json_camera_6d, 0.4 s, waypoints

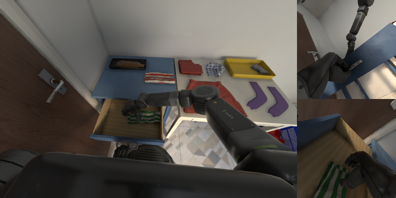R -132 115 728, 1 50 87, -100 -3 3, 51, tips 14 14 125, 21 80 126, 4 80 125, -13 80 122, -27 82 109. L -137 303 621, 6 -50 86, -5 86 50, 0, tips 16 -41 124, 23 -51 126, 4 -48 124, -12 -50 122, -26 -54 107. Base. Head 5 55. Camera 1375, 0 -55 -84
{"right": {"position": [-0.132, 0.115, 0.728], "rotation": [-0.042, 0.867, -0.496, -0.999, -0.030, 0.032], "gripper": 0.051, "thumb": [0.014, 0.014, 0.125], "index": [0.021, 0.080, 0.126], "middle": [0.004, 0.080, 0.125], "ring": [-0.013, 0.080, 0.122], "little": [-0.027, 0.082, 0.109]}, "left": {"position": [-0.137, 0.303, 0.621], "rotation": [0.997, 0.076, -0.026, -0.052, 0.863, 0.502], "gripper": 0.000, "thumb": [0.016, -0.041, 0.124], "index": [0.023, -0.051, 0.126], "middle": [0.004, -0.048, 0.124], "ring": [-0.012, -0.050, 0.122], "little": [-0.026, -0.054, 0.107]}, "base": [0.000, 0.000, 0.000], "head": [0.087, 0.958]}

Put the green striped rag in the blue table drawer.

{"right": {"position": [-0.137, 0.124, 0.745], "rotation": [-0.043, 0.869, -0.493, -0.999, -0.032, 0.031], "gripper": 0.051, "thumb": [0.015, 0.014, 0.125], "index": [0.021, 0.080, 0.126], "middle": [0.004, 0.080, 0.125], "ring": [-0.013, 0.081, 0.122], "little": [-0.027, 0.083, 0.109]}, "left": {"position": [-0.136, 0.304, 0.619], "rotation": [0.997, 0.072, -0.037, -0.043, 0.863, 0.504], "gripper": 0.000, "thumb": [0.020, -0.071, 0.109], "index": [0.020, -0.037, 0.119], "middle": [0.004, -0.044, 0.122], "ring": [-0.012, -0.045, 0.119], "little": [-0.025, -0.052, 0.106]}, "base": [0.000, 0.000, 0.000], "head": [0.087, 0.957]}
